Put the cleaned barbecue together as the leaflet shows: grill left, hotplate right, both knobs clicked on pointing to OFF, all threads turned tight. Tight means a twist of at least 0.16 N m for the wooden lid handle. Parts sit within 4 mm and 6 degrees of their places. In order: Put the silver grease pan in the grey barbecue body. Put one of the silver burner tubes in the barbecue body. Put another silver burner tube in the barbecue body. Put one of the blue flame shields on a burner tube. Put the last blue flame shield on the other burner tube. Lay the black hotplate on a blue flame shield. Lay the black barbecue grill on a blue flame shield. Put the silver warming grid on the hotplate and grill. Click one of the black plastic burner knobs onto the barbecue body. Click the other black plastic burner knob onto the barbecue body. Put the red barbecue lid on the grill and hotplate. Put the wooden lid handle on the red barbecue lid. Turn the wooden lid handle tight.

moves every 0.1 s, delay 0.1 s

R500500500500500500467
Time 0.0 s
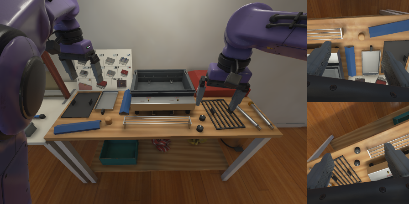C541 R549571327500600500402500522094e588519252 L439562351500600500402500522094e463513271

R493505506501494500500
R483513515502484499500
R472521525504474499500
R465526531505468498500
R462528534505465499500e486522536
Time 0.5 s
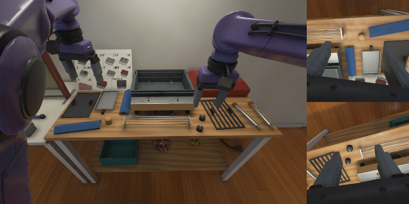C541 R543576332501600503400501503061e585520257 L439562351500600500402500522094e463513271

R460528534506463500500e485525537
R460529534506463501500e485528536
R460529534507463501500e483528534
R460531534506463501500e482531532
R460532533506463502500e482534531
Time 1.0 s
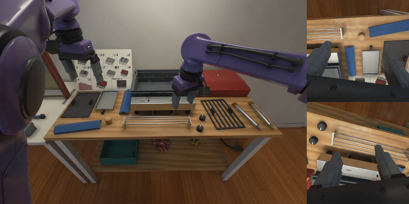C541 R527588346498599510413503452061e578531272 L439562351500600500402500522094e463513271

R462536531506463503500
R465539529506464504500
R468543526505464504500
R471547523505464505500
R475550519505463505500
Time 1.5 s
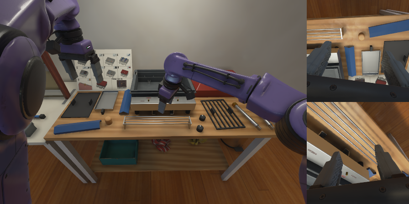C541 R512604359487598512449504414061e570546284 L439562351500600500402500522094e463513271

R480554514504463505500e493547516
R486552509504467505500
R491548505503472504500
R496535503502481503500
R498519501501489502500
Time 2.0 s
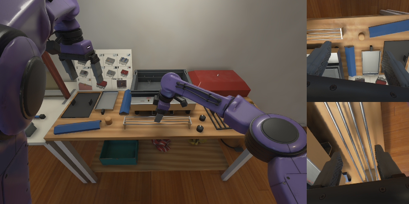C541 R505624363476597508492506401061e567564291 L439562351500600500402500522094e463513270

hold
hold
hold
hold
R501502499500501500500
R501504499
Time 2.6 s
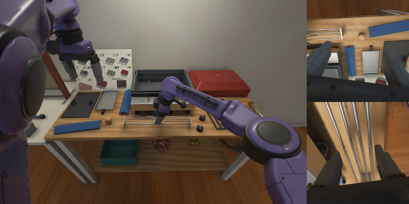C541 R504628364474596506501507400061e566568292 L439562351500600500402500522094e463513271

R501509499
R501514500
R500517501
R500516501
hold
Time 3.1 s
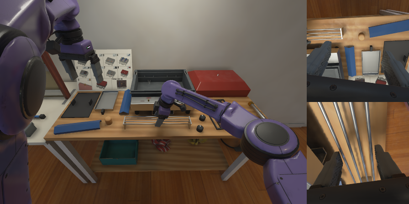C541 R504633364474596506500507400061e567569292 L439562351500600500402500522094e463513271

R500504500
hold
hold
R500500500500500500460
R500500500500500500460
R500500500500500500490
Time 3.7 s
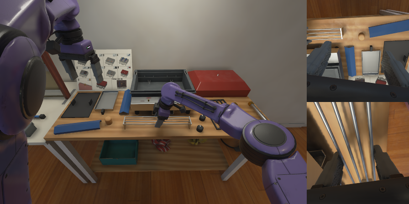C541 R504635364474596507500507400055e566570292 L439562351500600500402500522094e463513271

R500500500500500500490
R500500500500500500490
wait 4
R500499500 L500498500
R500494500e502496500 L500494500e500494500
R500487500e502488500 L500487500e500487500
R500478500e501479500 L500479499e500479500
R500471499e501473500 L500471498e499475500
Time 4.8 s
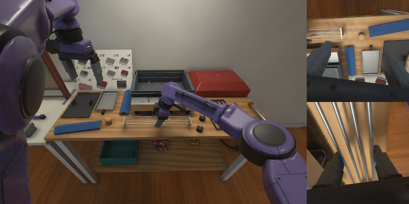C541 R504635364474596506500507400055e567571292 L439562351500600500402500522094e463513270

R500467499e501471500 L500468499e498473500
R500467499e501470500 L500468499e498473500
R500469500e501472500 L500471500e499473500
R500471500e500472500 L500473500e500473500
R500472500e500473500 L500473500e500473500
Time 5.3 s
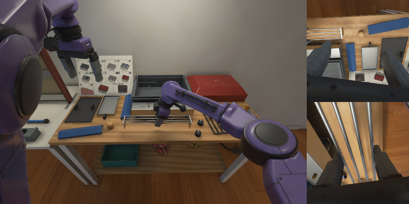C541 R505633364474596506500507400055e567570292 L439560351500600500402500522094e462513270

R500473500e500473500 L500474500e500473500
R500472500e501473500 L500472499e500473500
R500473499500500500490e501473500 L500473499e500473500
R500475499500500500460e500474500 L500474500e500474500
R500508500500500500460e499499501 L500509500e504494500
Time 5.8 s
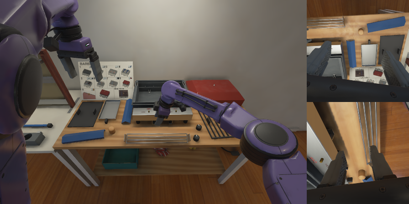C541 R504633364474596507500507400043e567570292 L439560351500600500402500522094e462513271

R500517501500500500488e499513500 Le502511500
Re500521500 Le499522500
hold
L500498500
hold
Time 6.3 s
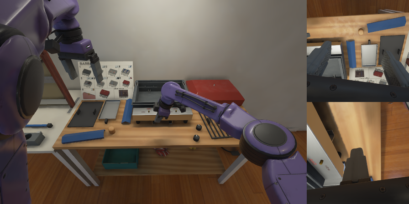C541 R504634364474596507500507400000e567570291 L439561351500600500402500522094e462513270

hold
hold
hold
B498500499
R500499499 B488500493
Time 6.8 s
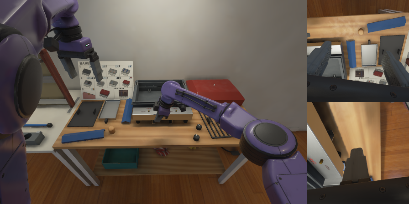C541 R504633364474596507500507400000e566570292 L439561351500600500402500522094e462513270

B474500484
B459501475
L501496493 B448501469
R501497496 B442502466
B441502465
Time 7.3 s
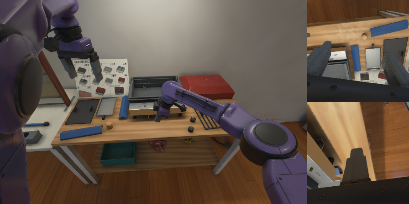C541 R504633364474596506500507400000e566570291 L439561351500600500402500522094e462513270

B445502468
B453501474
B465501481
B480500489
R499502503 L499502503
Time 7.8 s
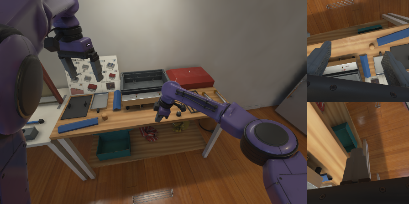C541 R505633364474596507500507400000e567570293 L440560351500600500402500522094e462513272

L500502505
hold
R500500500
hold
hold
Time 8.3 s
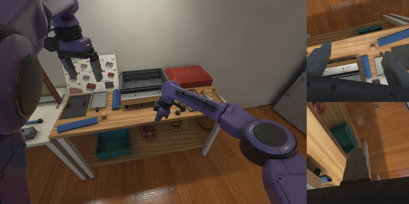C541 R504634364474596506500507400000e566570291 L439561351500600500402500522094e462513270

hold
hold
hold
R500499499
hold
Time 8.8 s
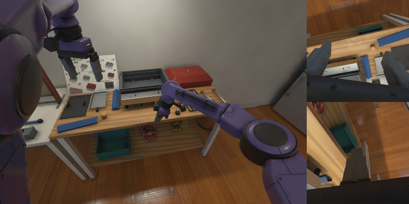C541 R504633364474596507500507400000e567570292 L440561351500600500402500522094e462513270

hold
hold
R500502500 L500502500
R500505500e500505500 L500505500e500505500
R500509500e500509500 L500508499e500509500
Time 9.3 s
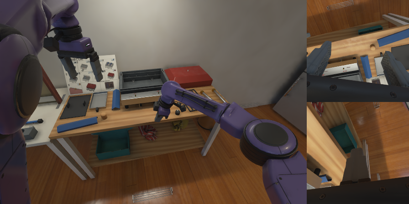C541 R504633364474596507500507400000e567570292 L439561351500600500402500522094e462513270

R500513500e500514500 L500513500e500514500
R500517500e500517500 L500517500e500518500
R500521500e500522500 L500521500e500522500
R500525500e500525500 L500525500e500525500
R500528500e500527500 L500528500e500526500
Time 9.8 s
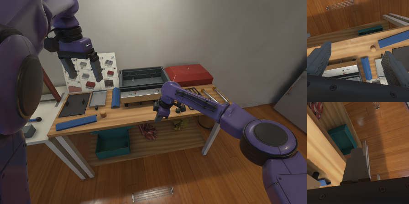C541 R504633364474596507500507400000e567570292 L439561351500600500402500522094e462513270

R500532500e500529500 L500532500e501527500
R500531500e500529500 L500532500e501527500
R500529500e500528500 L500529500e501527500
R500527500e500527500 L500527500e500526500
R500525500e500525500 L500524499e500526500
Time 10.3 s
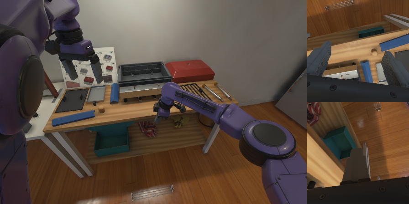C541 R504635364474596507500507400000e566571292 L439562351500600500402500522094e462513270

R500525500e500525500 L500525499e500526500
R500526500e500526500 L500525500e500526500
R500525499e500526500 L500525500e500526500
R500526499e500526500 L500526500e500526500
R500525500e500526500 L500526500e500526500
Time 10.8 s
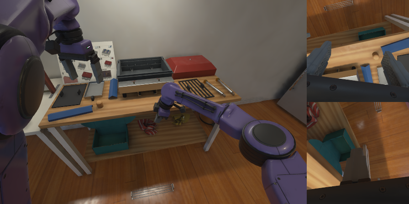C541 R504635364474596507500507400000e566571292 L439562351500600500402500522094e463513271

R500525500e500526500 L500525500e500526500
R500527500e500526500 L501526500e500526500
R500527500e500526500 L500526500e500526500
R500526500e500526500 L500526499e500526500
R500525500e500526500 L500525500e500526500
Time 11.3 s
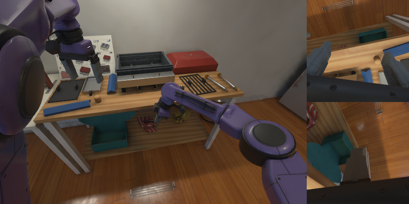C541 R504635364474596507500507400000e566571292 L440562351500600500402500522094e462513271

R500525500e500526500 L500525500e500526500
R500525500e500526500 L500525500e500526500
R500527500e500526500 L500527500e500526500
R500527500e500526500 L500527500e500526500
R500526500e500526500 L500526500e500526500
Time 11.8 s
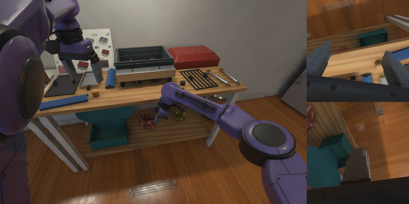C541 R504635364474596507500507400000e566571292 L439562351500600500402500522094e462513271

R500525500e500525500 L500525500e500526500
R500524500e501525500 L500525499e500526500
R500526500e501526500 L500526499e500526499
R500525499e501526500 L500526499e500526499
R500526499e500526500 L500526500e500526500
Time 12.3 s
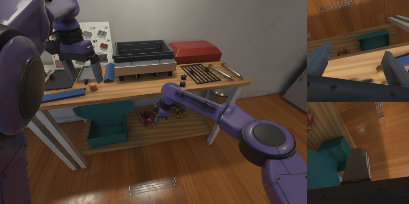C541 R504635364474596507500507400000e566571292 L439562351500600500402500522094e463513271

R500526500e500526500 L500526500e500526500
R500525500e500526500 L500525500e499526500
R500527500e500527500 L500526500e500527500
R500526500e500527500 L501526500e500527500
R500527500e500527500 L501527500e500527500
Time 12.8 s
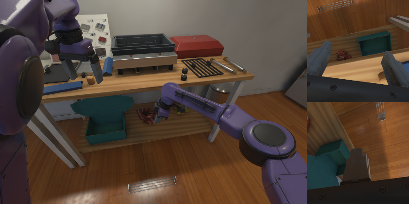C541 R504635364474596507500507400000e566571292 L439562351500600500402500522094e462513270

R500526500e500526500 L500526500e500527500
R500527500e500527500 L500527500e500527500
R500526500e500527500 L500526500e500527500
R500527500e500527500 L500526500e500527500
R500526500e500526500 L500526500e500527500
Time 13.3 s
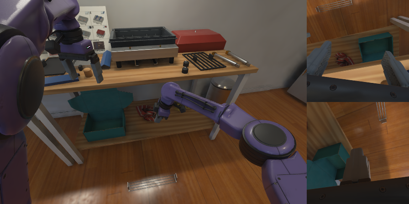C541 R504635364474596507500507400000e566571292 L440562351500600500402500522094e463513271

R500524500e500525500 L500524500e499526500
R500521500e501524500 L500522500e498526500
R500517500e501521500 L500517500e498522500
R500513500e501516500 L500513499e499517500
R500509500 L500509500e500510500
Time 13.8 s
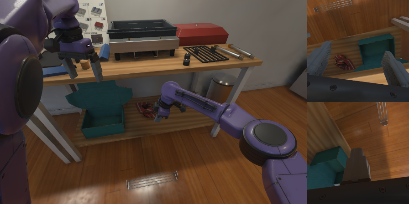C541 R504634364474596507500507400000e566570292 L440561351500600500402500522094e462513271

hold
hold
hold
hold
R514501493499499505540 L503516495499499500460
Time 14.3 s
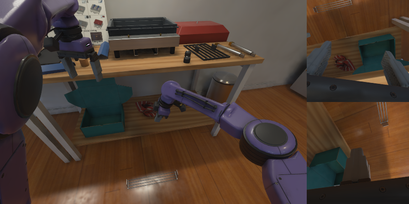C541 R504633364474596507500507400000e566570292 L440561351500600500402500522094e462513271

R529500486499499510540 L506533490498497500460e508501493
R545500480498498516540 L509551486497496500460e504499490
R553499476498498520532 L510560485497495500465e499497492
R557499474497497521500 L508566486497495500500e494497497
R558499472497497522500 L508568487497495500500e491498503
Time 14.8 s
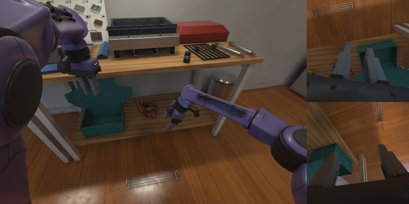C541 R519633357457590504501505400072e586571288 L442578347500600497401501517026e463512268

R559498472497497522500 L508568488497495500500e492501509
R559498472497497522500 L508568488497495500500e498505515
R560498473497497522500 L507568489497495501500e502508520
R560498473497497522500 L507568490497495501500e497509525
R560498473497497522500 L506568491497495500500
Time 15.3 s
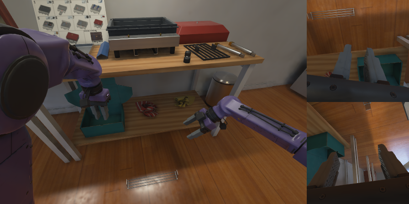C541 R543632346431572499504503400072e612580271 L445607342500600492400501509026e461513273

R561498472497497522500 L506569491497495500500
R561497472497497522500 L506569491497495500500
R561497472497497522500 L506569492497495500500
R561497473497497522500 L505568492497495500500
R559496474498498521500e507514484 L505569492497495500500
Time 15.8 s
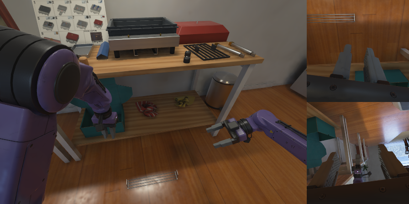C541 R566631335414550494507500400072e623587257 L448633339501599487400501503026e461521287

R553497477498498519500e503513490 L505569492497495500500
R543498481499498515500e500512495 L505569493497495500500
R527499488499498510500 L505568494497495500500
R513499494 L505569493497495500500e501549533
L505569493498495500500e501553529
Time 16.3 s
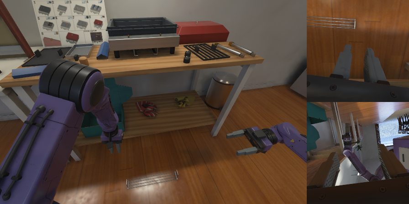C541 R587630326404527491509500400072e624592252 L450666335502598481400501495026e461537303

L505569493498495500500
L505568493498495500500
L504568492497495500500
L504569492497495500500
L504569492497495500500
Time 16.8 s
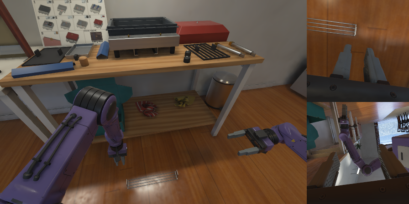C541 R588630326404526490510500401072e624592252 L452695332503597476401500487026e460560314

L504569492498496500500
L504568492
L504568491
L504566491501499500500e497565488
L504558490e498559485
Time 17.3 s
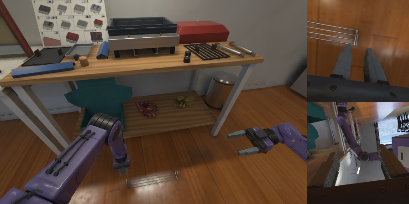C541 R588630326404526490510500401072e624592252 L454724328504596473401499483026e458589316

L503547491e498548484
L502529495
hold
hold
hold
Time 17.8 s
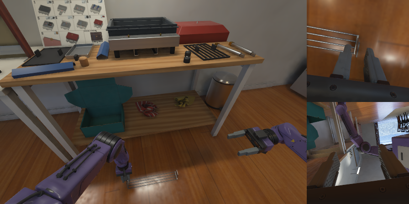C541 R588630326404526490510500401072e624593253 L455740325504596474402499482026e457607311

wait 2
L499508501
L498516502500501499500
L498523501
L499525499
L500523497
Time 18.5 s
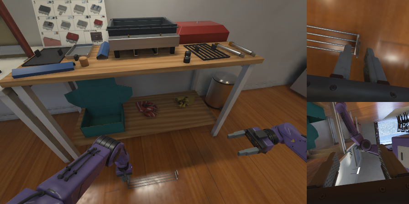C541 R588630326404526490510500401072e624593253 L454744326505596474401500483026e456613309

L500521496
L500514496
hold
hold
hold
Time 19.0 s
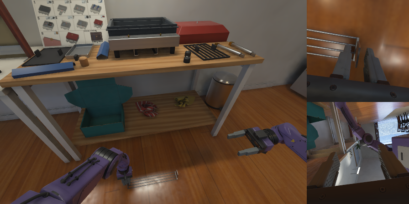C541 R588630326404526490510500401072e624593253 L454751324505596474401500483026e453622303

hold
L500500500500500500474
hold
hold
L500500500
hold
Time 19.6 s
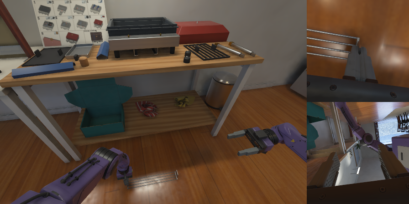C541 R588630326404526490510500401072e624593253 L454751324505597474401500483003e453622303

hold
L502488501501500497500
L504476501502500493500
L510463501502500486500
L515457498502500480500
L520454497503500477500
L523456498503500477500
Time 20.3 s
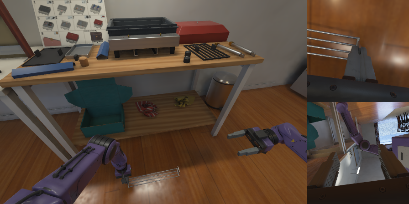C541 R588630326404526490510500401072e624593253 L456742324515596477402512483003e450609312

L519468499502500482500
L511482500
hold
hold
hold
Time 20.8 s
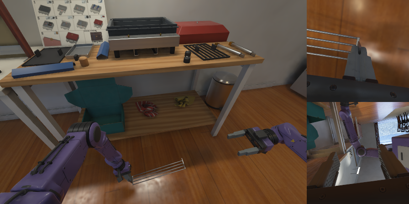C541 R588630326404526490510500401072e624593253 L462730324535591479407532484003e438598316

L509486499502501490500e485491501
L519471497503501482500e472484502
L527460497504500476500e459480500
L531456497503500475500e457482497
L532457497503500475500e459488494
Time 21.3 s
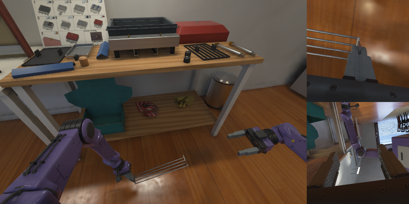C541 R588630326404526490510500401072e624593253 L467723323548586481412546486003e432594317

L533457496503501475500e462493492
L533458496504501475500e465496490
R498500499 L534458495504500475500e470500490
R486499498500500502500 L534459495504500475500e475503490
R471499496499499505500 L535460494503500475500e479508490
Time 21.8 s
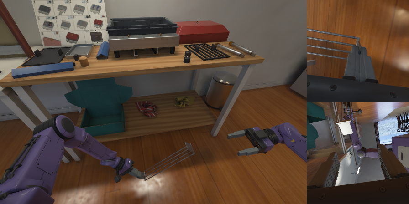C541 R588630326404526490510500401072e624593252 L481705321574565485433574490003e417590314

R458497494499499508500 L535461494503501476500e482510490
R452497493499499509500 L536461494503501476500e488512492
R450497493499499510500 L537463494504500476500
R449498493499499510500 L538464493504500476500
R449498493499499510500 L538465493504500476500
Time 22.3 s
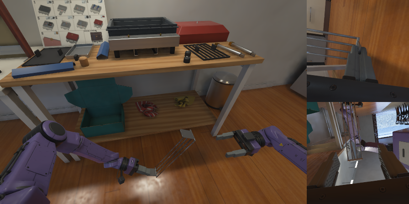C541 R572629324402516489512500401072e625595250 L496689319592537486462592494003e410594311

R449497492499499509500 L537466493503501476500
R449497492499499509500 L536469493503501477500
R449498493499499508500 L533475494503500480500
R449499493 L523483495502500487500
R450499493
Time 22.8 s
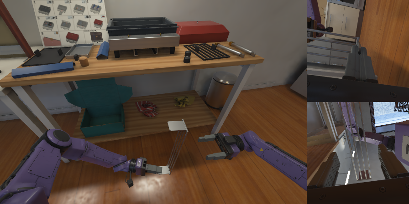C541 R550628321401502487513500401072e623598251 L512675316599505486495600499003e413603309

R455499493
R462499495
R475500496
hold
hold
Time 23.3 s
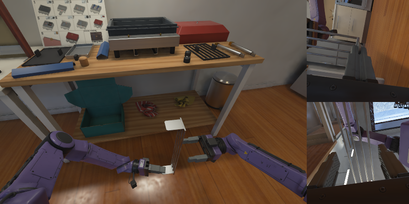C541 R532628318401500486514500401072e621600254 L515673315599500487500600500003e414605309

hold
hold
R492500499e498505500
R485500498
R478500497500501500500
R477500497501501500500
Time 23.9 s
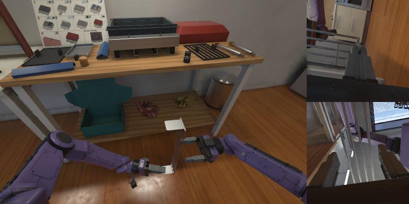C541 R529628318401500486514500401072e620601255 L515673315599500487500600500003e414605309

R479500497
R481500497
R488500498
R494500499
hold
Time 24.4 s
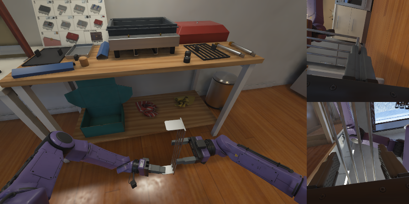C541 R521628317401500487513501401072e619603257 L515673315599500487500600500003e414605309

hold
R500500500500500500460
R500500500500500500460
R500500500500500500460
R500500500500500500490
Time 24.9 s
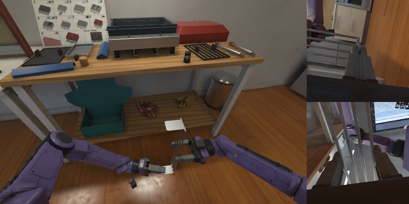C541 R520628317401500487513501401055e618603257 L515673315599500487500600500003e414605309

R500500500500500500490
R500499500500500499490
hold
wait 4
L500500500500500501524
hold
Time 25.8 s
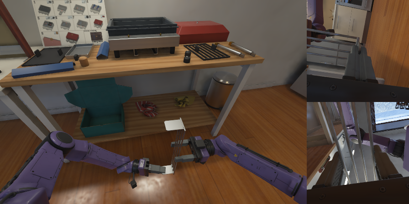C541 R520628317401501487513500401055e619603257 L515673315599500487500600500003e414605309

hold
hold
L491500501
L475500503
R507500500500501497500 L459499506500500501500
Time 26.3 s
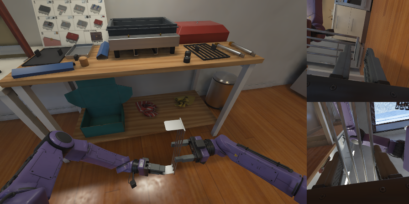C541 R520628317401501487513500401055e619602257 L513673316599500487500600500027e413604309

R520500500501501489500 L448498509501499503500
R533501500501502482500 L448496512502499508500
R541500500501502477500 L453494513503498515500
R543500500500502476500 L460491515504498520500
R544499501501502476500 L465489516505497522500
